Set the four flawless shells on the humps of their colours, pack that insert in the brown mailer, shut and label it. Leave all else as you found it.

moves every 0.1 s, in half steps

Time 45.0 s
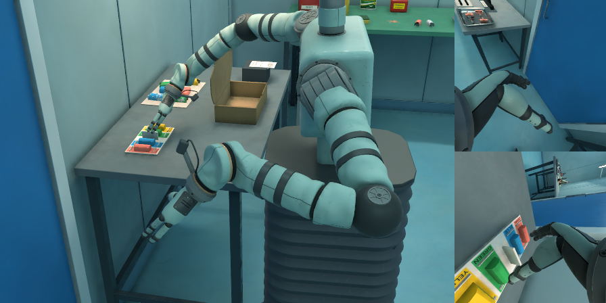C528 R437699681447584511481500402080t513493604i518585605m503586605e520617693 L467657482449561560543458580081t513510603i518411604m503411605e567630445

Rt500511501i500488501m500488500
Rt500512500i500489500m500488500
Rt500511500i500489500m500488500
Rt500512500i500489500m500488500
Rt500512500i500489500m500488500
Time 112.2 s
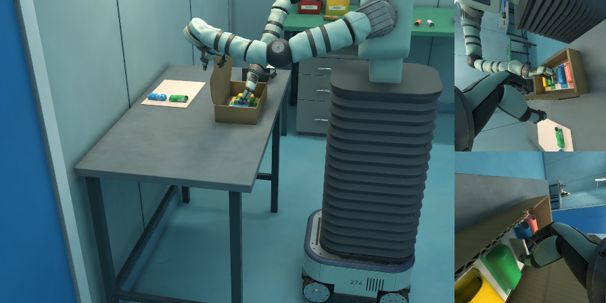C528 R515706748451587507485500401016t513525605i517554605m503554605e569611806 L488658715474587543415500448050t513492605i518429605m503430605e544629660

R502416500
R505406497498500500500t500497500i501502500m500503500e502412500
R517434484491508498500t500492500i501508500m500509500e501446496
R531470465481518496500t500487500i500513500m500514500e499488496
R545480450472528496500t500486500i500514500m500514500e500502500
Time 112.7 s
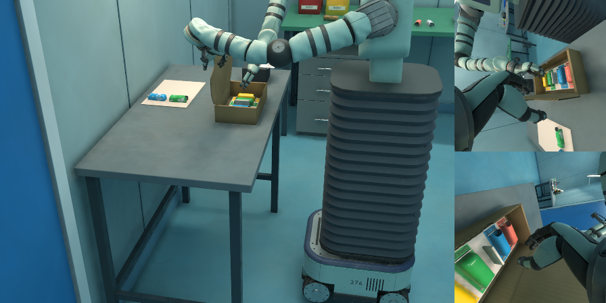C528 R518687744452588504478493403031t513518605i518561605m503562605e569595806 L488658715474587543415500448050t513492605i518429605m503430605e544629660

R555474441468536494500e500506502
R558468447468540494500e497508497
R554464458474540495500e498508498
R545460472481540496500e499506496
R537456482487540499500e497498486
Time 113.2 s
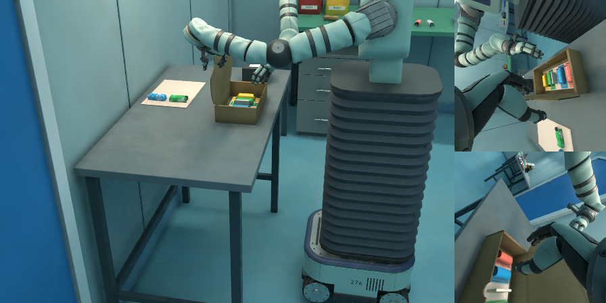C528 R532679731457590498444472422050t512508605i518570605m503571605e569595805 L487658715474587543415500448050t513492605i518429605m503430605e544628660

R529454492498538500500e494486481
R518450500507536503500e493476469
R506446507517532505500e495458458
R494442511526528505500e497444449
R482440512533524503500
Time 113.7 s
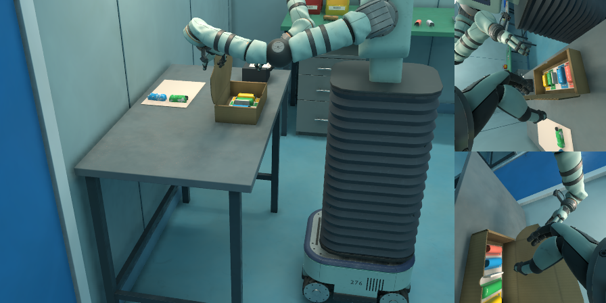C528 R536665732457588521422476442050t512508605i518571605m503571605e568586796 L488658715474587543415500448050t513492605i518429605m503430605e544629660

R472436514540520498500
R464432514543516489500
R460430513543510481500
R462436512537504472500
R466442511530498467500
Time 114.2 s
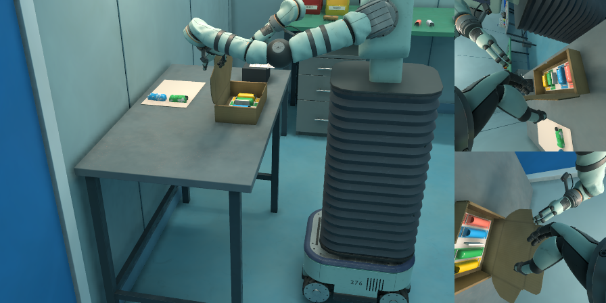C528 R526648736473577557415509448050t512508605i518571605m503571605e572568784 L488658715474587543415500448050t513492605i518429605m503430605e544629660

R470450514521490465500
R474456514513486463500
R475462516506482462500
R475466518502476463500
R477472519497474466500
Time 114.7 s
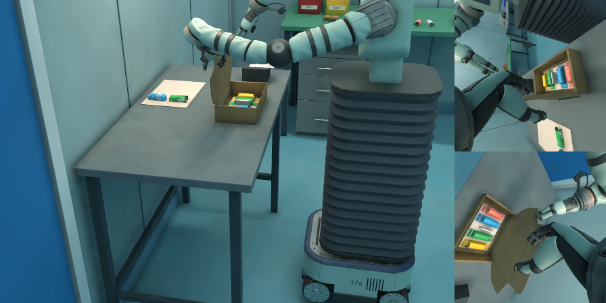C528 R518637740491576564433543439050t512508605i518571605m503571605e572569788 L488658715474587543415500448050t513492605i518429605m503430605e544629660

R478476521491472469500
R477478525488468472500
R478484529484466475500
R478490533483464479500
R477494536480464484500
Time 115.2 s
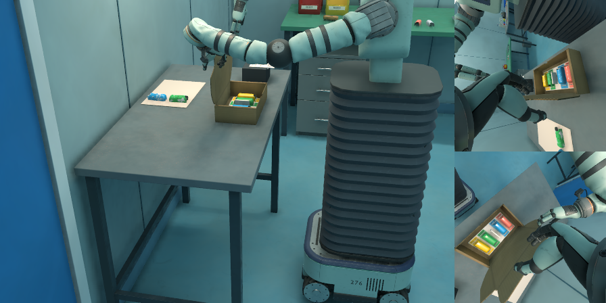C528 R512632746495584553464548420050t512508605i518571605m503571605e570579796 L488658715474587543415500448050t513492605i518429605m503430605e544629660

R477498538477464487500
R479504543476464491500
R481510547475464497500
R482514551476464501500
R485518554474464503500
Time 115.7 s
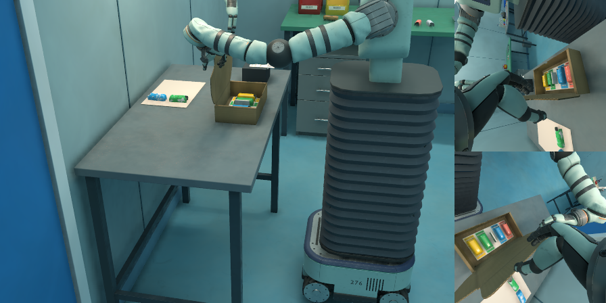C528 R504635758487595527503528404050t512508605i518571605m503571605e569592805 L488658715474587543415500448050t513492605i518429605m503430605e544629660

R487524556475464507500
R490530559476466511500
R493536565476468513500
R500540567477468517500
R506544568478468521500
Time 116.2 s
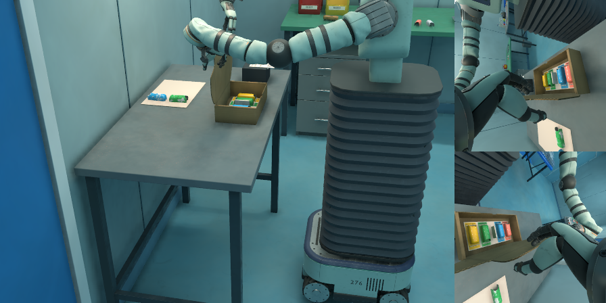C528 R500644774473596497533506406050t512508605i518571605m503571605e572606814 L488658715474587543415500448050t513492605i518429605m503430605e544629659

R513550571478470523500
R519552570480472523500
R522544557486476519500e520552518
R518532539491482514500e515544505
R512516518496492509500
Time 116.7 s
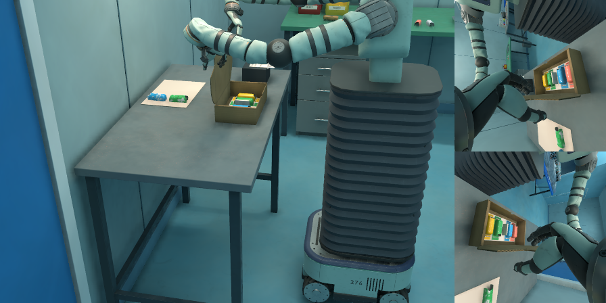C528 R504657790459587473554499416050t512508605i518571605m503571605e579620822 L488658716474587542415500448050t513492605i518429605m503430605e544629659

hold
R504496499502500500500
hold
hold
hold
hold
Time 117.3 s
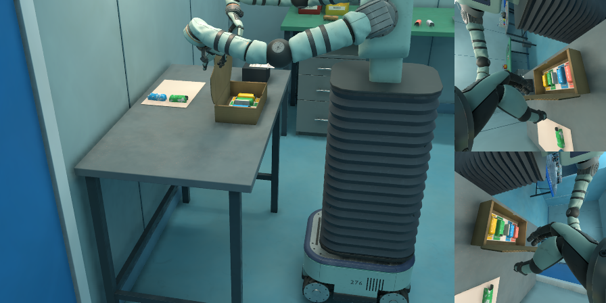C528 R504658790458587473555500416050t512508605i518571605m503571605e580621823 L488658715474587543415500448050t513492605i518429605m503430605e544629660

hold
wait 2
R501520496 L502520502
R496544493 L499544506500498500500
R496554489500504500500 L498554509500494500500
R496554489500510500500 L500554508500490500500
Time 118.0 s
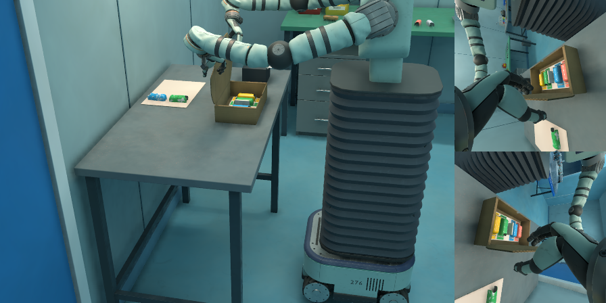C528 R503666789458587473554500416050t512508605i518571605m503571605e579625820 L487666717473587542416500446050t513492605i518429605m503430605e545632662

R502532489500518500500 L508532507500482500500
R509506492500526502500 L513506505500474500500
R510496492500528502500 L515496503500472500500
R512494491500528500500 L513496503500472500500
R510496492500528500500 L511496504500472502500
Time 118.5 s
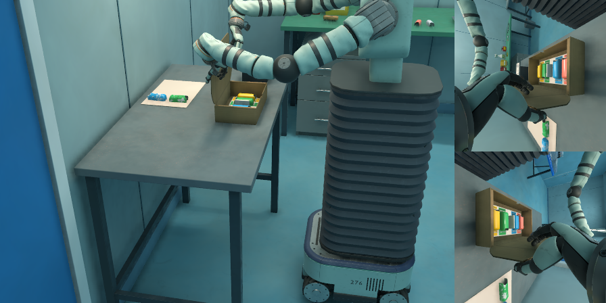C528 R504671787453587484533500406050t512508605i518571605m503571605e586631826 L489671718464587534431500428050t513492605i518429605m503430605e550641655

R506498491498526500500 L509496504502472502500
R506498491498526500500 L509498504502472500500
R509498492500528500500e519500521 L511498504500474500500
R509498492500528500500e516496519 L511498504500474500500
R506498491500528500500t501502500 L511498506500472500500
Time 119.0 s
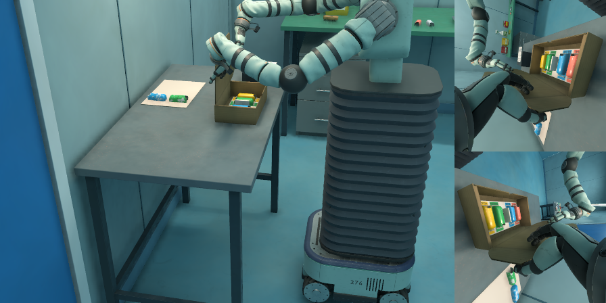C528 R505671785450587496507500400052t512506604i518571605m504571605e592632833 L491671719456587524452500412052t512494605i518429605m504430605e554647649

R506498489500528500500t502503500 L512496508500472500500t501498500m499500500e516520497
R505496487500528502500m499500500 L512496510502472500500t501496500i500502500m499501500
R507496484500528502500 L510498510502472500500t501492500i500505500m499502500
R506498482500528500500t502504500 L513498512500472500500t501490500i500505500m500502500
R506498480500528500500 L514498516500472502500t501493500i500503500
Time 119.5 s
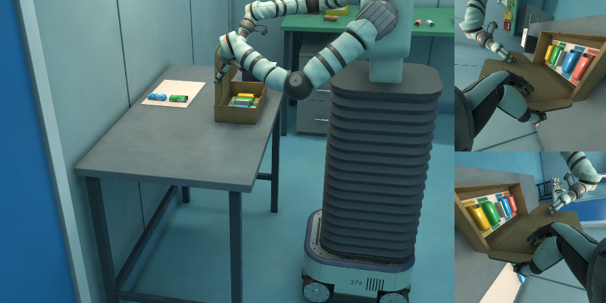C528 R507671782451587510481500402051t513506604i518571605m503570605e595630836 L493671721452587512477500403046t512491604i518433605m504432605e558652647

R504496479500528500500 L512498520500472500500m500501500
R503498475500528500500t501504500 L515498521500472500500t501499500i500499500
R502498473500528500500t500503500i500497500m500497500 L515498523500472500500t501497500i500500499
R502496473502526500500t499501500i500495500m500495500 L513498522498474500500t501491499i500504499m500502499
R501496477502522500500i500495500 L512498520498478500500t501483498i500509499m500505499
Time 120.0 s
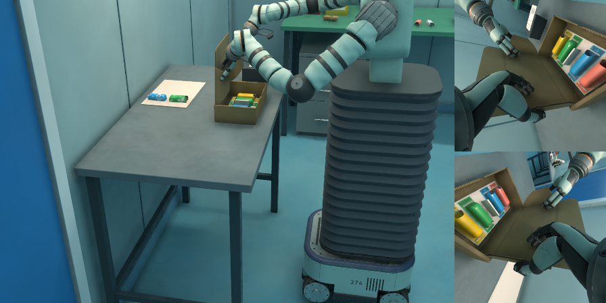C528 R507671777455587521458500409049t513508604i518569605m503569605e593631834 L496671726450587500501501400043t512489604i518434605m504433605e560655651

R503496487500510502500i500495500m500495500 L510496510500490500500t502482497i500509499m500505499
R505496495500498502500i500495500m500495500 L509496502500502500500t502480496i500511498m500508499
R506496499500492500500t501502500i500495500m500495500 L506498499500508500500t502483496i500510498m500509499
R506496501500492500500i500495500m500495500 L506498499500510500500t501486496i500508498m500508499
R504498501502492500500i500496500m500495500 L505498497500510500500t501488497i500506499m500506500
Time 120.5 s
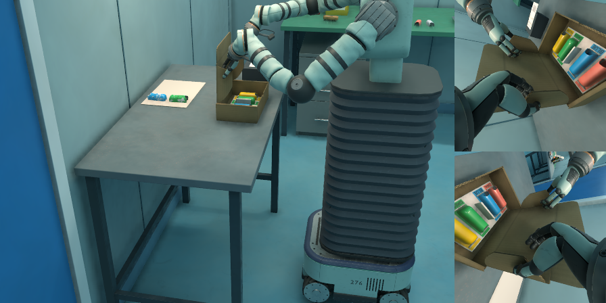C528 R508671775455587521456499410044t512504604i518560605m503560605e593631834 L498671727450587499503501400011t513471602i518450602m504445603e561656651

R504498501502490500500i500496500m500495500 L505498497498510500500t501489497i500505499m500505500
R504496501500490500500i500496500m500495500 L503496497498510500500t501490497i499504500m500504500
R504496501500492500500i500496500m500495500 L503496497500510500500t501490496i499504499m500505499
R504498501500492500500i500496500m500495500 L505498497500508500500t501490496i500505499m500505499
R504498501500490500500i500495500m500495500 L505498497500508500500i500506499
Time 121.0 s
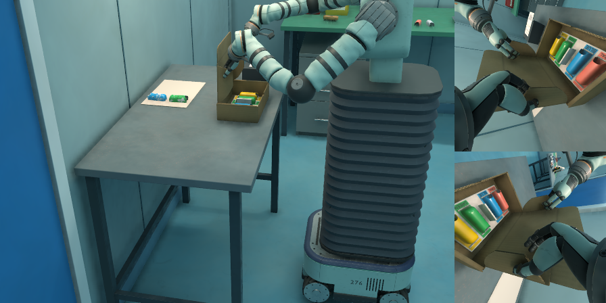C528 R509671775453586518463499407037t512504604i518554605m503553605e594630835 L498671726450586503495500400000t513466601i517454602m504452603e561655649

R504498501502490500500i500495500m500495500 L503496497500510500500t501490496i500506498m500503500
R504498501502492500500i500495500m500495500 L502496498500510500500t501488496i500507498
R504498501500492500500i500495500m500495500 L502496498500510500500m500502500
R504496501500492500500i500495500m500495500 L503496497498510500500t502487495m500503499
R503496503500492500500i500495500m500495500 L503496497498510500500t502486495i499508497
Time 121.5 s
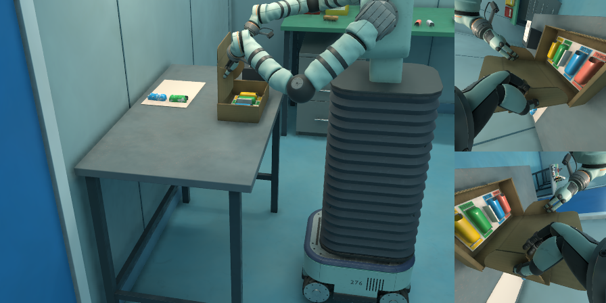C528 R510671776452586514471500404029t513505604i518547605m503545605e594630836 L499671726450586507486500401000t513466602i518455603m504454603e560654648

R503498503500490500500t500504501i500495500m500498500 L503498497500508500500m500503499
R504498501500490500500t500512500i500496498m500499499 L502498498500508500500t501485494i499509496
R504498501500492500500t501520498i499492495m501497497 L501496496500508500500m500503499
R502498500t501525496i499491494m501495496 L502496498500506500500
Rm500496498
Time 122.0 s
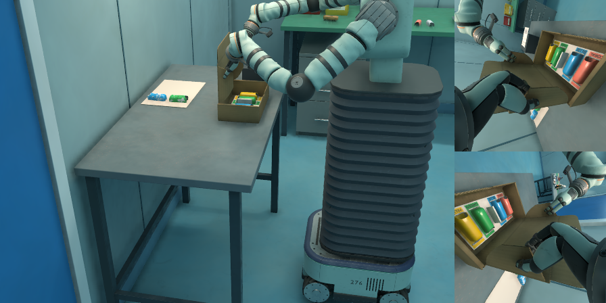C528 R510671777451586511478500402009t513517604i517537601m504540603e595629836 L499671725451586511479500402000t513466603i518456603m503455603e560653647

Rt501518496i499493499m500494499
Ri499493499m500495500
Rt501516496i498491496m501494499
Rt501520495i497490494
Ri498491495
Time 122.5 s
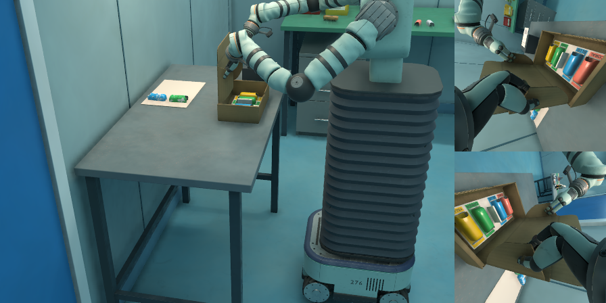C528 R510671777451586511478500402000t514520604i517534602m504532601e595629836 L499671725451586511479500402000t513466603i518456604m503455603e560653647

R504498499m500499500 L504498501
R510500508500498502500 L513500501501500506500
R517502515502498508500i498489494 L521504502502500512500
R524506507503500514500 L527506500503500516500
R528508498503500516500 L530510498503500516500e537534490
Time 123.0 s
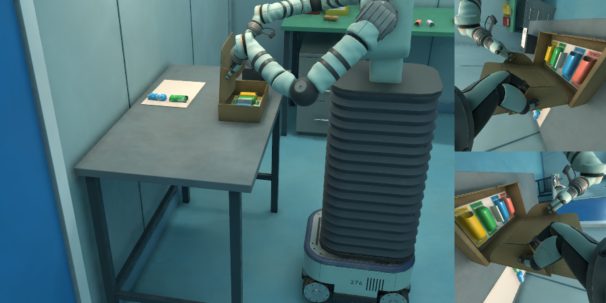C528 R513672779446583512479500402000t513522604i517534602m504533602e599630839 L502672725444582512479500402000t513466603i518456604m503456603e563657645

R529510494504500518500 L530512496504500518500
R527512492504500520500 L528514496504500518500
R527514492504500520500 L525516495504500518500
R527516492504500518500 L525518495504500518500
R527516492504498518500 L525520495504500518500i499510495m500501500
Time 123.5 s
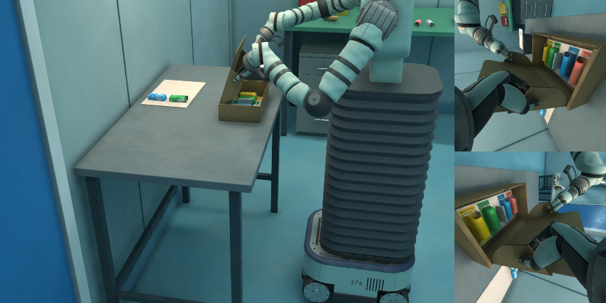C528 R520675778433573515479500402000t512522604i517533602m504533602e608638841 L509675724432571515479500402000t513466603i518456604m503456603e575665641

R525516491504500520500 L523520495504500518500
R523518493504500520500 L522522495504500518500
R523520495504500518500 L522524495504500518500
R522520495504500518500 L520524496504500518500
R520522496504500520500 L518526496504500518500
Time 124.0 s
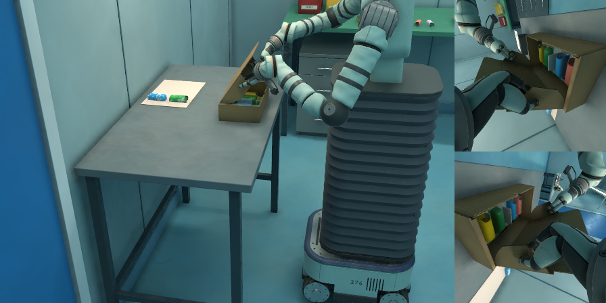C528 R526681777421559517479500402000t512522604i517533602m504532602e619649840 L514680722420558517480501402000t513466603i518456603m503455604e587672639

R520524500504500520500 L518526496502500518500
R519524502504500520500t504518495m500498499 L515528495502500518500
R517524503504500520500 L513528495504500518500
R515526503504500518500 L514528497504500518500e538512498
R513524503503500516500 L510526498503500516500e533510499
